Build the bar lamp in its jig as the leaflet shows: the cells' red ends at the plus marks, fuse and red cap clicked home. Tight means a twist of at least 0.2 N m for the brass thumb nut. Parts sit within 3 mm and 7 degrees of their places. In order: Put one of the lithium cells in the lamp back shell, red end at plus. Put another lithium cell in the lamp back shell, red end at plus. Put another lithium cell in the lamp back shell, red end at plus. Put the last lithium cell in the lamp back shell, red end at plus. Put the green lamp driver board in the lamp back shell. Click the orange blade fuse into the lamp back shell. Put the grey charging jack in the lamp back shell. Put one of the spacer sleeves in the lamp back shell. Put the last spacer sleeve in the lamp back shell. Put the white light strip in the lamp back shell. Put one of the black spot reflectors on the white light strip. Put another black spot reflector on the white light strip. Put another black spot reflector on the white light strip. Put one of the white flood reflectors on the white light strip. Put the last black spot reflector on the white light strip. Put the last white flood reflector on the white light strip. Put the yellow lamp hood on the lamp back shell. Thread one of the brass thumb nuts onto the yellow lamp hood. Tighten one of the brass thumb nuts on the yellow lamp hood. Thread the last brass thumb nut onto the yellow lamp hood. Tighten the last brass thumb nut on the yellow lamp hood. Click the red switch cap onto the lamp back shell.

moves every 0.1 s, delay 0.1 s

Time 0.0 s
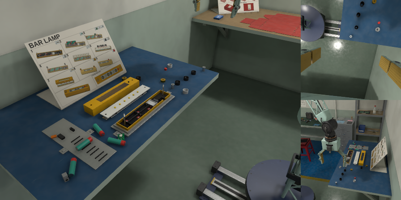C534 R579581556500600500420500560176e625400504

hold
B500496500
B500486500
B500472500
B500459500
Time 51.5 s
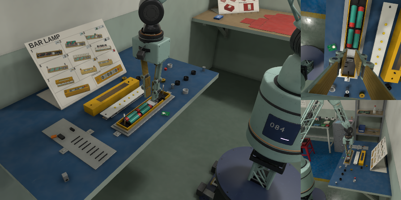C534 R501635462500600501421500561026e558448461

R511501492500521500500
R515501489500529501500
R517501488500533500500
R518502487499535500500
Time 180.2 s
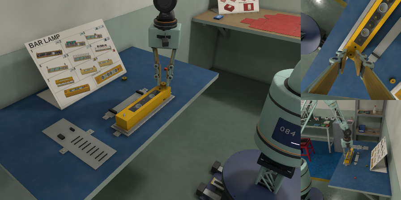C534 R514631481500600499403500526025e573444471

R500500500500539500500
R500500500500539500500
R500500500500540499500
R500500500500540499500
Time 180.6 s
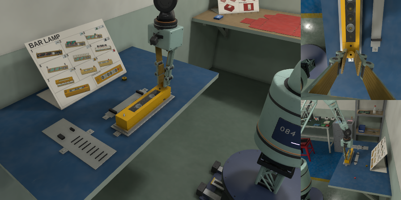C534 R514631481500600499430501572025e573444471

R500500499500539500500
R500500500500539500500
R500500500500540499500
R500500500500540499500
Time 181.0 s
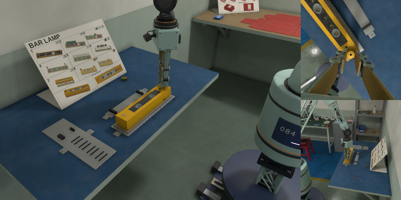C534 R514631481500600499485501599025e573444471

R500500500500539500500
R500500500500539500500
R500500500500540500500
R500500500501540500500
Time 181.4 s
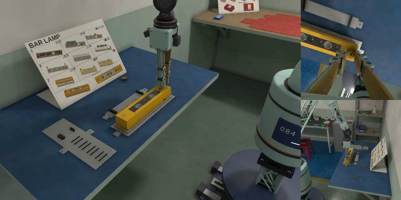C534 R514631481501600499551501586025e573444471

R500500500501539500500
R500500499500539499500
R500500500500539499500
R500500500500540500500
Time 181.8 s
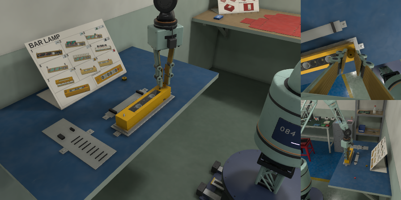C534 R514631481500600500588500547025e573444471

R500500500500540500500
R500500500500540500500
R500500500500539500500
R500500500500539500500
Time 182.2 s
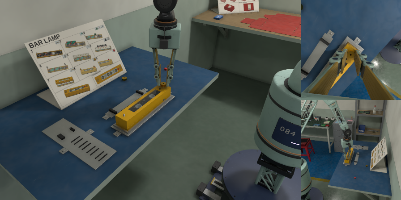C534 R515631481500600499598500480025e573444471

R500500500500540499500
R500500500500540499500
R500500500500539500500
R500500500500539500500
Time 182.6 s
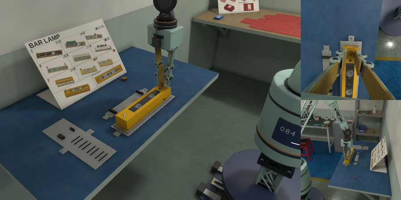C534 R515631481500600499568499427025e573444471

R500500500500540499500
R500500500500540499500
R500500500500529500500
hold
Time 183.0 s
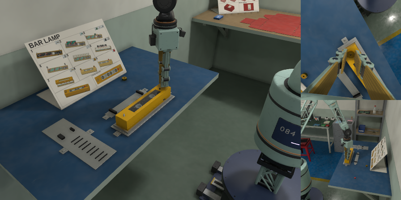C534 R515631481501600500513500401024e573444471

R500500500500502500500
hold
R500500500500500500510
R500500500500501500508
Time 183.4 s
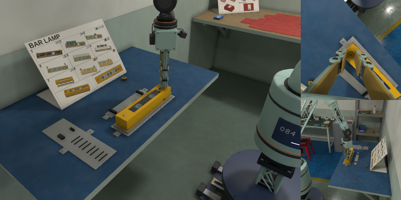C534 R515631481500600499503499400024e573444471

hold
hold
hold
R500500500500490500500
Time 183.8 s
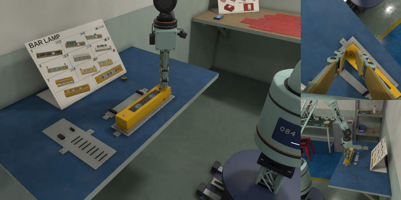C534 R515631481500600500502500400033e573444471

R500500500500473500500
R500500500500463500500
R500500500500461500500
R500500500500461500500
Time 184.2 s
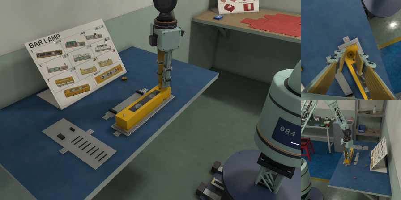C534 R515631481501600500542500409033e573444471

R500500500500461500500
R500500500500462500500
R500500500499461500500
R500500500499461500500
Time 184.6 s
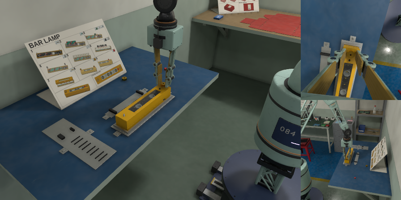C534 R515631481501600500586499450033e573444470

R500500500500462500500
R500500499500461501500
R500500500500461501500
R500500500500462500500
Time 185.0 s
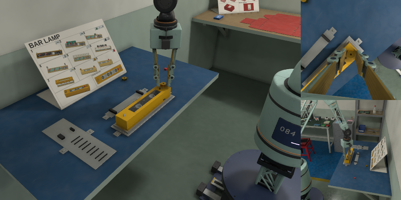C534 R515631481500600500600500508033e573444471

R500500500500462500500
R500500500500461500500
R500500500500461500500
R500500500500461500500
